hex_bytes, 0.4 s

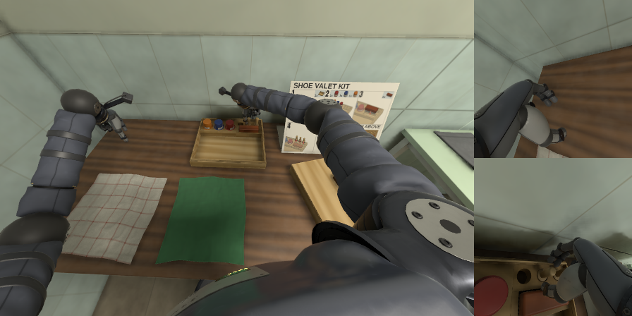R 61 516 657, 3 100 -1, 53 -1 85, 38, tips 15 20 124, 24 73 125, 7 73 125, -10 41 64, -22 40 58. L -445 429 456, 0 100 1, 55 1 -83, 51, tips 15 -14 124, 24 -79 125, 7 -80 126, -10 -40 66, -21 -40 59. Base. Head -22 52. Camera 584, 0 79 62, 100 0 0

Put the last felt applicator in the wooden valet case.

8186435C77F180265398F7FF80C7FF8008008008008008008007F3809800800800800800800800800800787800800800800800800800800800800800800800800800800800800800800
